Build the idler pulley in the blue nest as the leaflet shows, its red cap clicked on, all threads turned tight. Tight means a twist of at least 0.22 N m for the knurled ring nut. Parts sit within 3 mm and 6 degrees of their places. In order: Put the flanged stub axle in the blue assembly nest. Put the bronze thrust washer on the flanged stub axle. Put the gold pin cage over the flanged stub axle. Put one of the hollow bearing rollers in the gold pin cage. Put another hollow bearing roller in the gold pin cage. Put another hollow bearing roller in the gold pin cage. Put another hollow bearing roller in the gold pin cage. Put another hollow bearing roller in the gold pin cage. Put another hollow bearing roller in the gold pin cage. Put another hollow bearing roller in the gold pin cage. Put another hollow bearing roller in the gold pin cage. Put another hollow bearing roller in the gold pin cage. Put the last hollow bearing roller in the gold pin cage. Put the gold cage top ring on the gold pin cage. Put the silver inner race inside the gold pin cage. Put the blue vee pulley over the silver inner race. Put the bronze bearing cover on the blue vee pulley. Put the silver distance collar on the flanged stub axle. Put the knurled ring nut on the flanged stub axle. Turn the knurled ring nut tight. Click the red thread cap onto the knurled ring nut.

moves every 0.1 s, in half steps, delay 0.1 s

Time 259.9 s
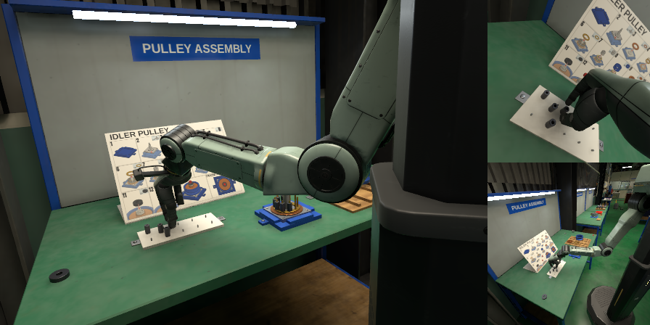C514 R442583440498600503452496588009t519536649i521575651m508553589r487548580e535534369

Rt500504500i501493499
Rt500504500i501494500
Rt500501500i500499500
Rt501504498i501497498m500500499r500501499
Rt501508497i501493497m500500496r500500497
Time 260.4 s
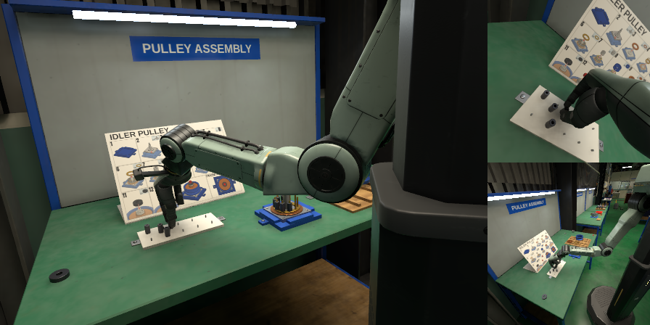C514 R442583440498600503452496588003t519539649i522569651m508553589r487548580e535534369

Rt501510497i501491497r500500496
Rm500500496
R502490499m500500496r500500496
R502472499m500500496
R508456501500502500500m500500496r500500497
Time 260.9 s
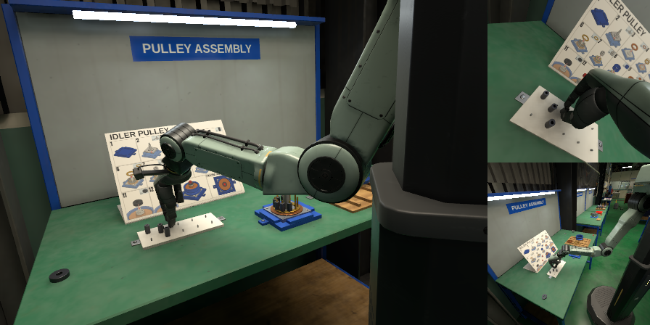C514 R442581440498600504452496588001t519541648i522569650m508553583r487548574e535534369

R523446502500504500500m500500496r500501497
R547446502500510500500
R571450503500518500500m500500497r500501497
R588456504499524498500m500501497r500501497
R596462505500530497500
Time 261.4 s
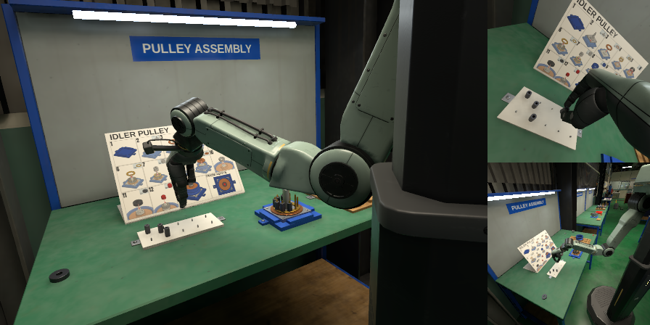C514 R455567441497600504461495592001t519541648i522569650m508553578r487549570e540536368

R599468505500532497500
R599472505499534498500m500500499r500502499
R599476505499536498500
R596480505500536497500
R596482505500536497500
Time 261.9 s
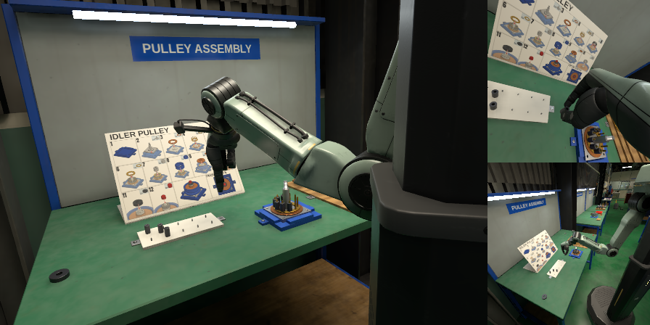C514 R482559443499600504492496600002t519541648i522569650m508554576r487552567e550540363

R596484505500536497500
R599490505499536498500
R602494506499536498500
R605502506500536497500
R605510506500532497500
